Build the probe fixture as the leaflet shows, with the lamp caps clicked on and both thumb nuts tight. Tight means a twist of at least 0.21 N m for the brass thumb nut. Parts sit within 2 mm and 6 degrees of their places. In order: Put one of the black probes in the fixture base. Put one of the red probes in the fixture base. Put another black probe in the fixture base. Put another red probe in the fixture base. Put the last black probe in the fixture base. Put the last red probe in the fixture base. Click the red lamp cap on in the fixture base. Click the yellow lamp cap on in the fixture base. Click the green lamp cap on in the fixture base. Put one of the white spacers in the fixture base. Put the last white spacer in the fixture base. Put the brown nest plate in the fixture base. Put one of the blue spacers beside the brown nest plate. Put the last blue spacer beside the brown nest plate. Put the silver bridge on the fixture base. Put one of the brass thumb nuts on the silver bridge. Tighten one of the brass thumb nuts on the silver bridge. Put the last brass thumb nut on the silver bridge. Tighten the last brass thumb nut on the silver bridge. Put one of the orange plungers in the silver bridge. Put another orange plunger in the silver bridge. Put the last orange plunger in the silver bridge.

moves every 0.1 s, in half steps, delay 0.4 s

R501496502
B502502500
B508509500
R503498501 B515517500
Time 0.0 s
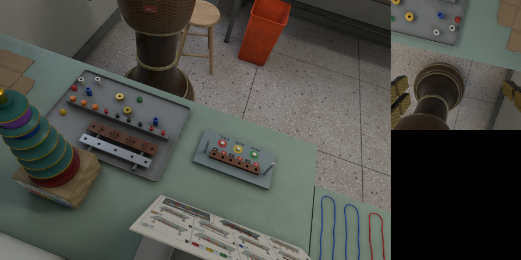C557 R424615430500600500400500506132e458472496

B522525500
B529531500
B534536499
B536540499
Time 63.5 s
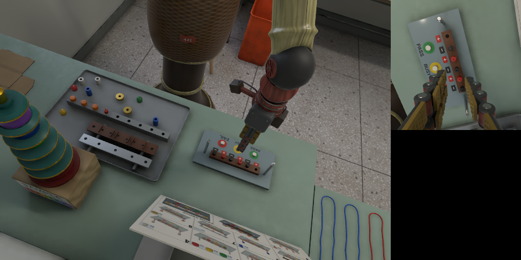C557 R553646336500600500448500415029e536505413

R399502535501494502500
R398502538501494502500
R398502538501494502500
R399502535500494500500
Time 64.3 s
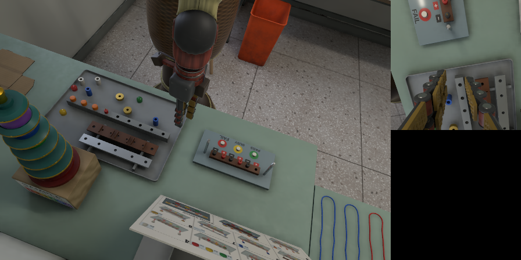C557 R509645352500600500455500411029e513497421

R399510535499494503500
R401516534501494502500
R403524535501494502500
R407534533
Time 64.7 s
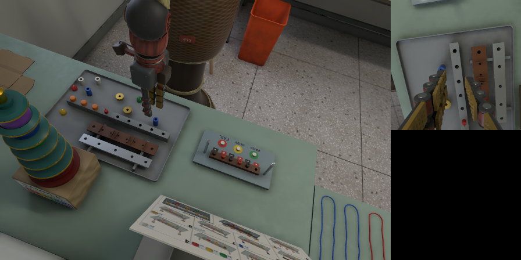C557 R488647359501600500459501409029e501496424

R422546528499496503500
R443558521
R466556513501498502500
R487546505
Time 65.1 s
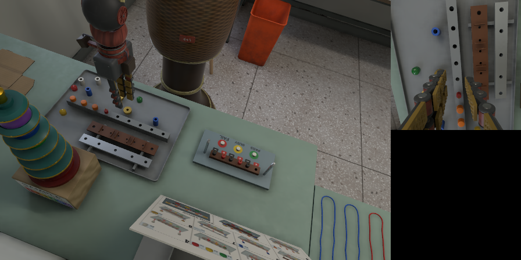C557 R466651367501600500463501407029e489498426

R499528503499498503500
R504510503
hold
hold
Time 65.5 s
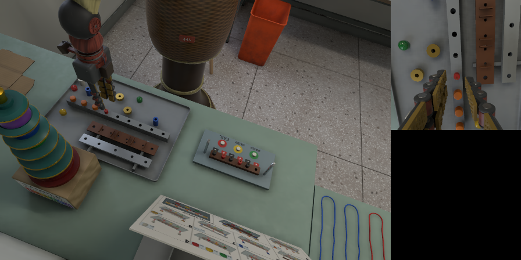C557 R452662372501600501465501406029e479506424

hold
hold
hold
R505496502
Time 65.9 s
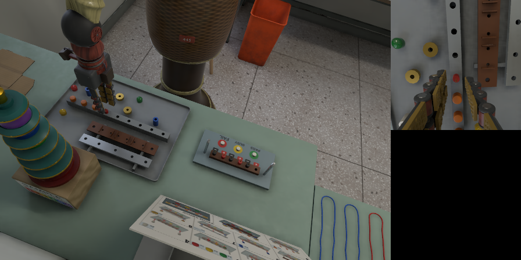C557 R452666372500600500466500406029e479509422

hold
hold
hold
R501504502
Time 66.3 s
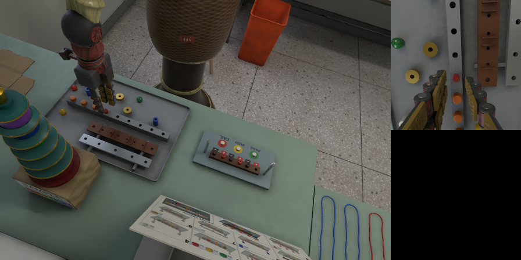C557 R452667372500600500466500406029e479509422

R498514501500502500500
R498520501
R500520500
R503516501
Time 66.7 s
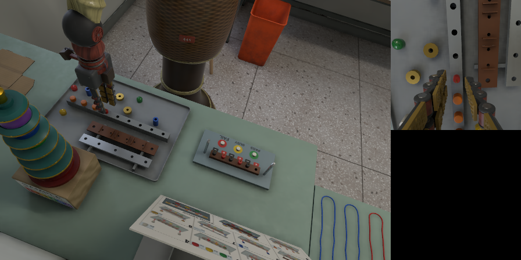C557 R452667372500600500466500406029e479509422

R504510503
R501502502
R501498502
hold
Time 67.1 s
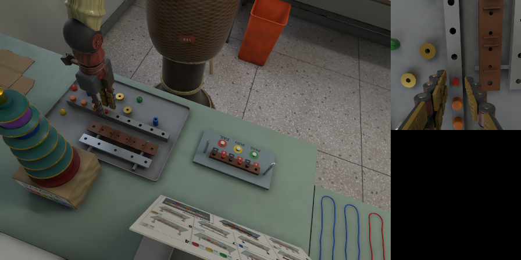C557 R452672372500600501465501406029e477513420

hold
R503496501500500500471
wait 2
R502496504
hold
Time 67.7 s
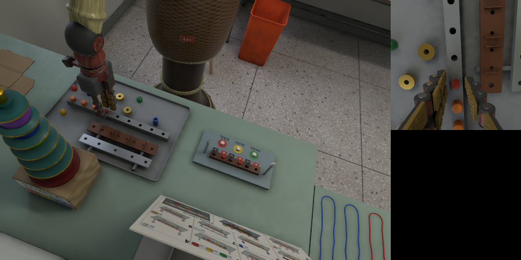C557 R452673372500600500465500406029e477514420

hold
hold
hold
hold
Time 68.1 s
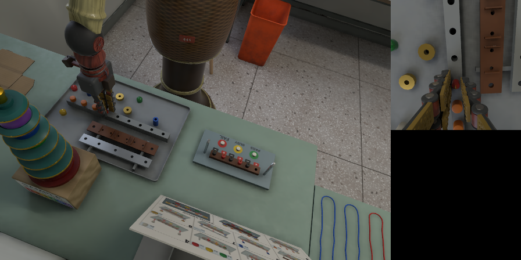C557 R452673372500600500465500406011e477514420

hold
R501478502
R503454501
R512430498
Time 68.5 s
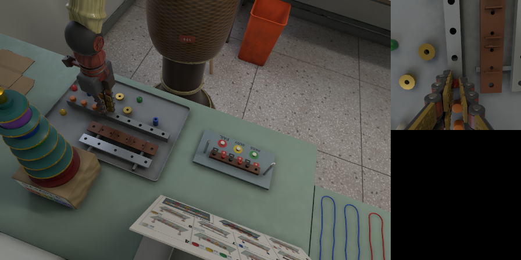C557 R452673372500600500465500406010e477514420

R527420495
R549422485
R572430478
R587444472
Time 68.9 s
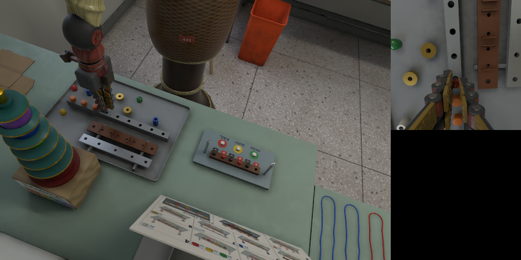C557 R452667372500600500465500406010e478510421

R593456471
R597466469499498498500
R599474468
R601480469
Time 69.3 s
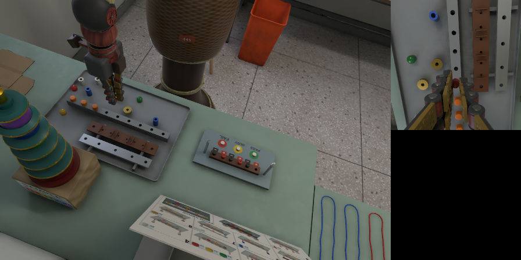C557 R467650367499600500465500406010e490497426

R601484469
R600486467
R600488467
R600492467
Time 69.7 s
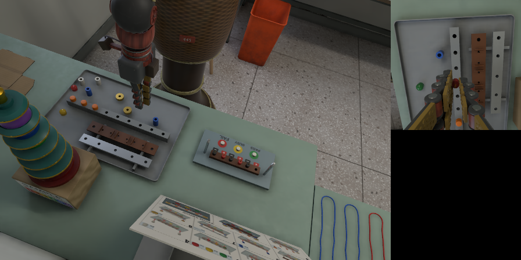C557 R485645360499600500466500406010e500494426

R601494469499498498500
R600492467
R600492467
R599492468
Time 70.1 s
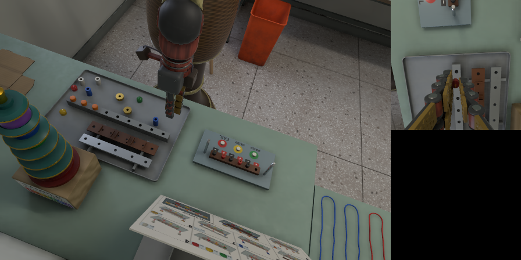C557 R507642352499600500466500406010e511494423

R599494468
R599494468
R599498468
R599504468502498499500
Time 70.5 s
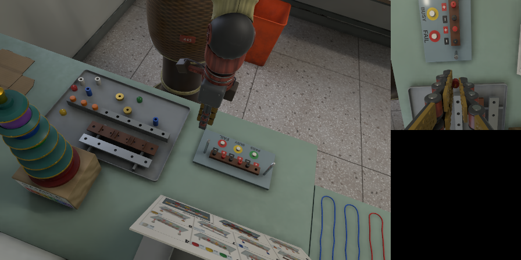C557 R529641345499600500467500406010e523497419

R597510469
R592524472
R584536474496500497500
R559554483
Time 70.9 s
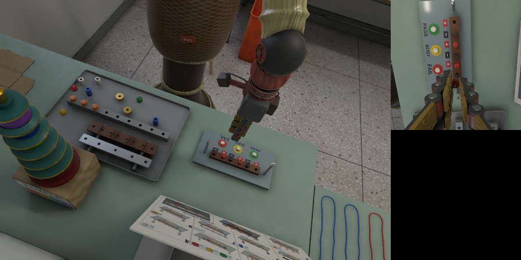C557 R551641337499600500467500406010e534502415

R533568489
R512578498
R500578500
R495562503
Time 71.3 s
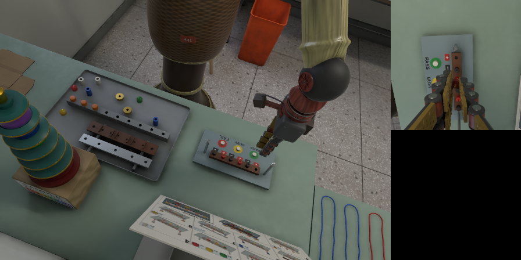C557 R571648330499600501468501405010e545512409

R495542503
R496518505
hold
hold
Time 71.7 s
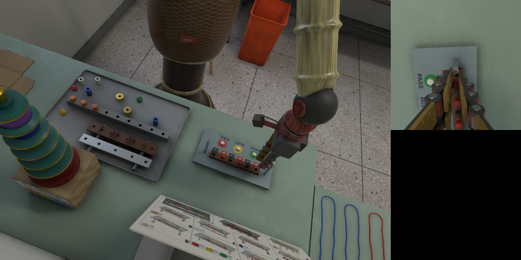C557 R574665329500600501468501405010e549524404

hold
R498498501
hold
R496498502
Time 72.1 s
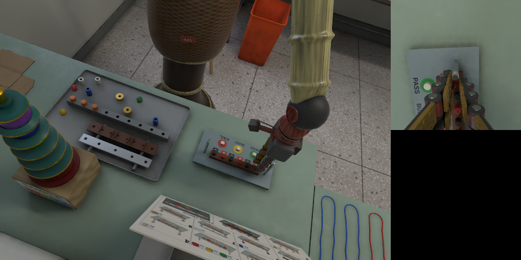C557 R574669329500600500468500405010e549528403

R496502502
R496504502
R496504502
hold
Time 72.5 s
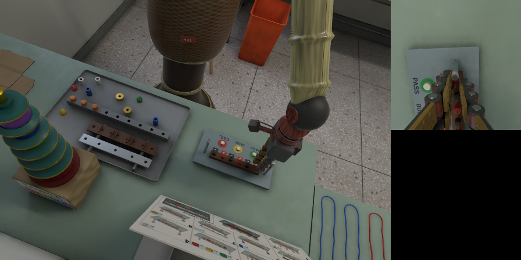C557 R574670329500600500468500405010e549528402

R499500503
R499500503
R498502501
R498502501
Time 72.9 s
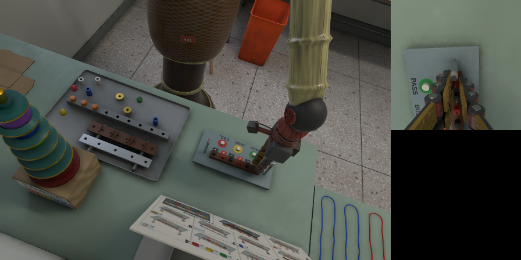C557 R574671329500600500468500405010e549529402

hold
R499502503
R499502503
R499504503
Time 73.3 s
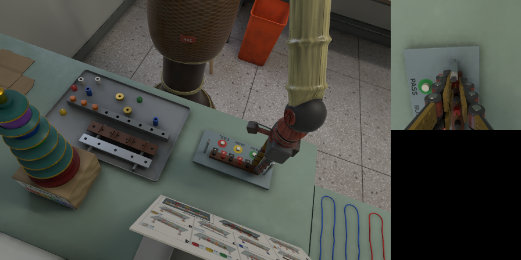C557 R574672329500600500468500405010e549530402

R499504503
R499504503
R499496503
hold
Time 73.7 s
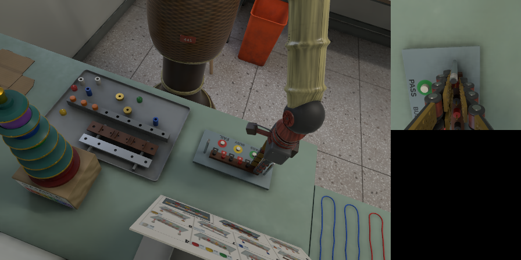C557 R574673329500600500468500405010e549531401

hold
hold
hold
hold
R499496503500500500528
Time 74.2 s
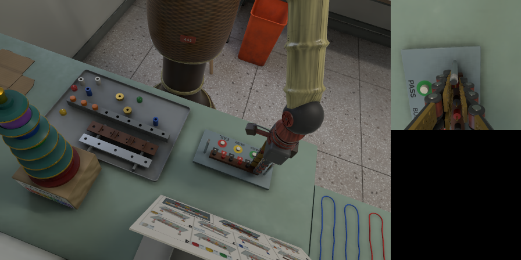C557 R574674329500600500468500405010e550531401

hold
hold
hold
R498496501
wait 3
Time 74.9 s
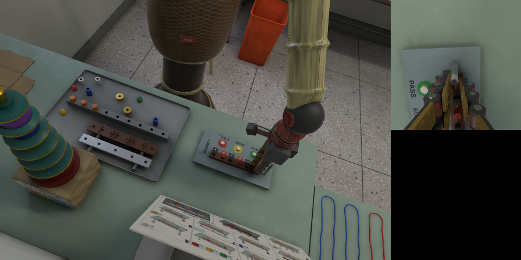C557 R574674329499600500468500405014e550531401

hold
hold
R497494504
hold
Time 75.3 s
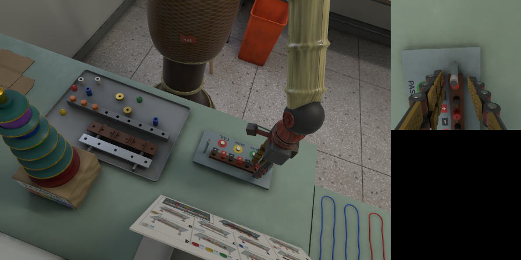C557 R574674329500600500468500405038e550531401

R498494501
R498482501
R498464501
R499438503
R497416504
R489406506500504500500
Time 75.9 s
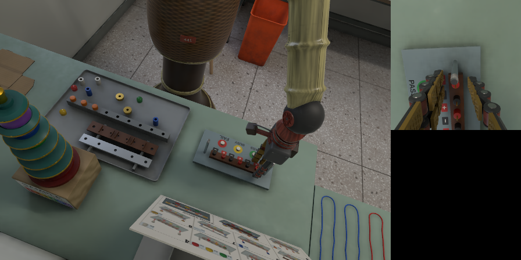C557 R574673329500600500468500405038e550531401

R474412511502510499500
R450430522502516499500
R428446531500520500500
R412464540501522502500
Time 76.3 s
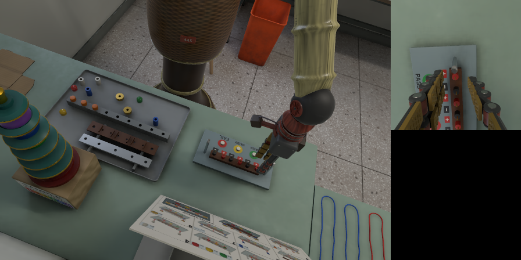C557 R574662329500600500468500405038e548522405

R404476542503524501500
R401488543503526501500
R400492542500526500500
R401496543501526502500
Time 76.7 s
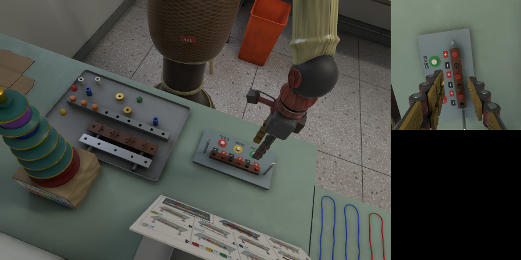C557 R564647333500600499457500410038e542509411

R400500546501528502500
R401502543501530502500
R401502543501530502500
R401502543501530502500
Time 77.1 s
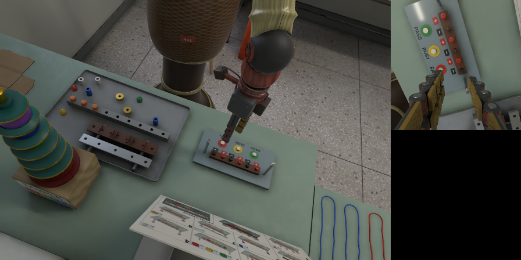C557 R543644342501600500441500419038e531501417

R399502544501530502500
R401502543501530502500
R401502543501530502500
R401504543501532502500
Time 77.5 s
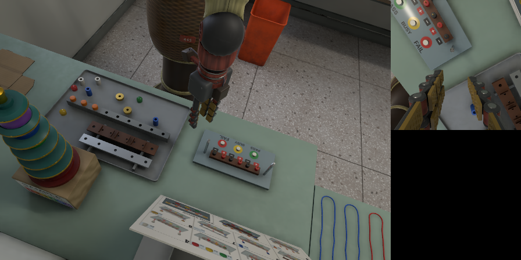C557 R522645351500600500425500434038e520496421

R400502542500532500500
R401502543501530502500
R401502543501530502500
R401502543501530502500
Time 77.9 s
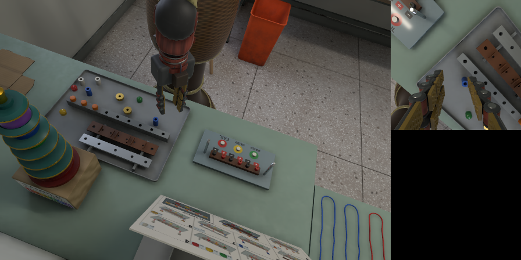C557 R500646361500600500412500453038e508494425

R401502543501530502500
R403502542501530502500
R403504544499530503500
R403504544499530503500
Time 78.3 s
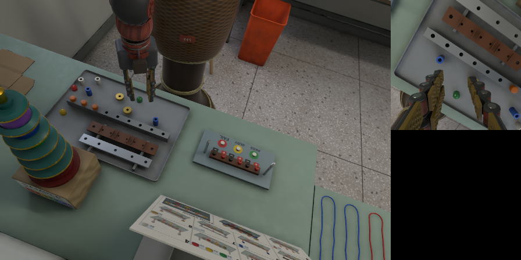C557 R479647370501600500403501475038e497493430

R403506542501528502500
R402508541502526504500
R404514542502526504500
R408522540501524502500
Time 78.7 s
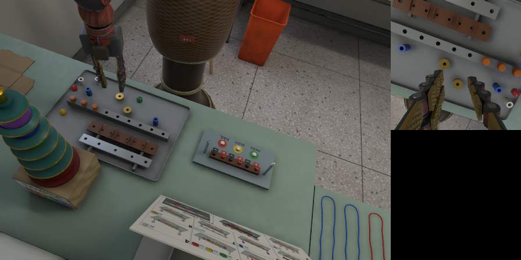C557 R454649381501600500400501501038e482494435

R410532539501524502500
R423544534501522502500
R443556525499518503500
R469556514500512504500
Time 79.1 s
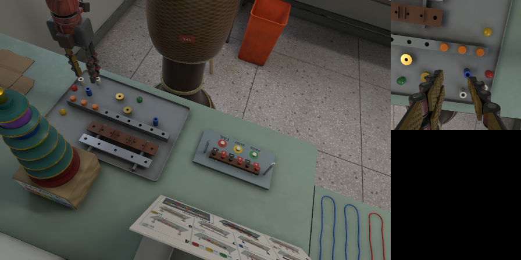C557 R433652391501600500402501521038e469498439

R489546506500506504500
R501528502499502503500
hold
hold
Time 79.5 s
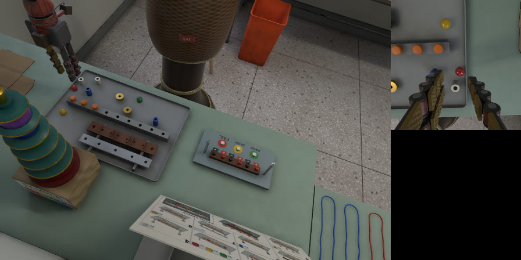C557 R418663397501600500407501535038e459508438

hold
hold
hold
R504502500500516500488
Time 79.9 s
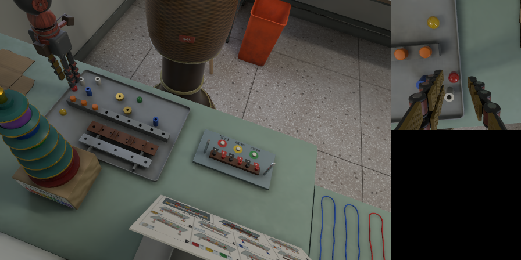C557 R417668398500600500407500537038e457510437

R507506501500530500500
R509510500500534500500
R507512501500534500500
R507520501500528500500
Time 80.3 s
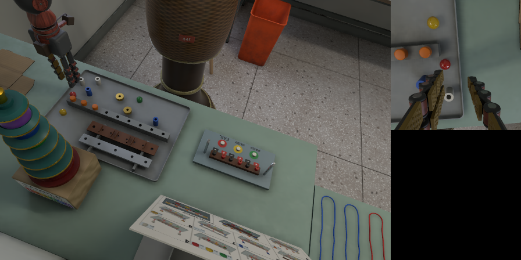C557 R417668398500600500407500537038e458510437

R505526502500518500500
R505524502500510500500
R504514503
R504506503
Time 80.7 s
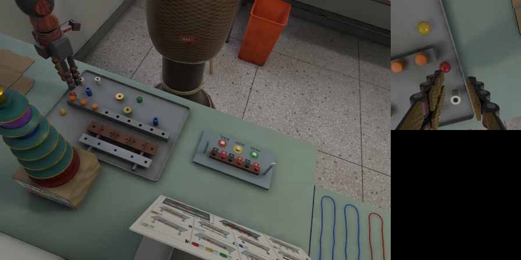C557 R418671397500600500419500558033e457512436

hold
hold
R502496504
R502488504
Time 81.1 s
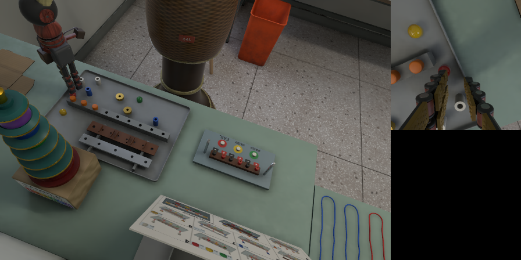C557 R419676397500600500425500566025e456516434

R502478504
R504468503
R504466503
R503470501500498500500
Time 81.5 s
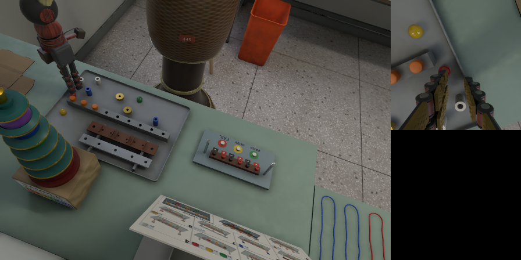C557 R419676397500600500425501566026e456516435

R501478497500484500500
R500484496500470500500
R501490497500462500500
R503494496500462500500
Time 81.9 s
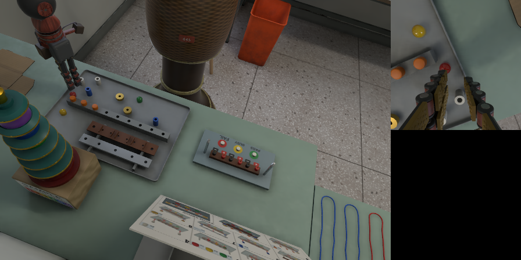C557 R419670397500600500424500565026e458511436

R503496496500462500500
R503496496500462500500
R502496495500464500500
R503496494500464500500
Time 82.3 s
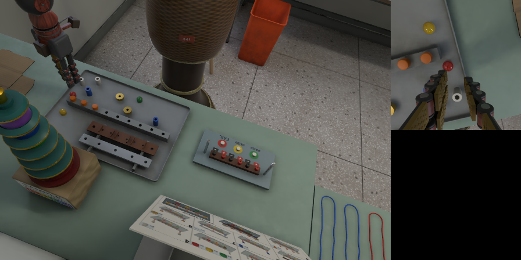C557 R419668396500600500412500547026e459510436

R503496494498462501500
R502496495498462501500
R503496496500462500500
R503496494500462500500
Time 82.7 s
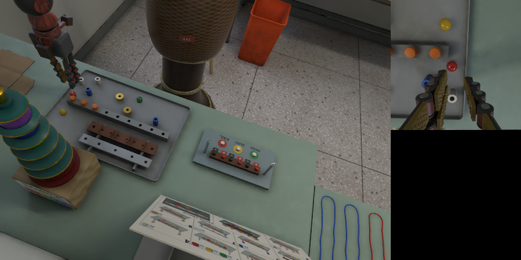C557 R419668395500600501403500524026e459510436

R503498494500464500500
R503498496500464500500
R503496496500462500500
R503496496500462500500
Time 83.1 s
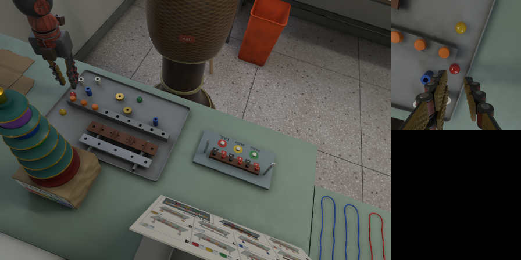C557 R419667393500600500400500495026e459511435

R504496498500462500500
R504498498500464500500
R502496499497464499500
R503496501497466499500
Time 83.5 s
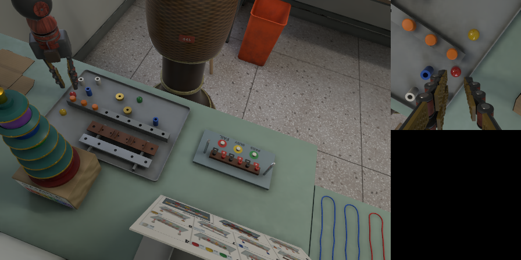C557 R419668392500600501406500467026e459511434

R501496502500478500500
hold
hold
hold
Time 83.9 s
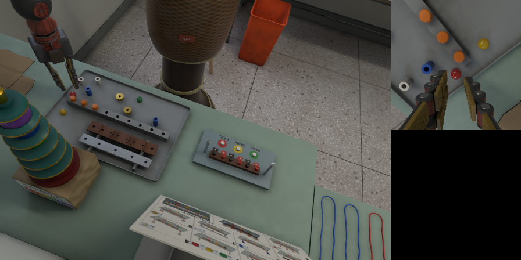C557 R419668391500600500419500442026e459511434

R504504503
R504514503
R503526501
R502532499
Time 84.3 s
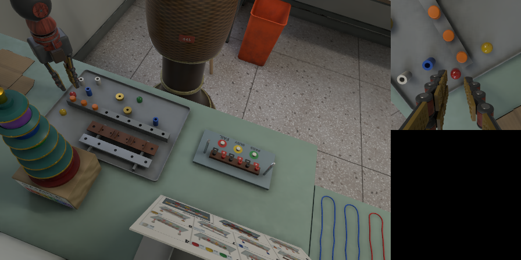C557 R419668391500600500425500434026e459511434

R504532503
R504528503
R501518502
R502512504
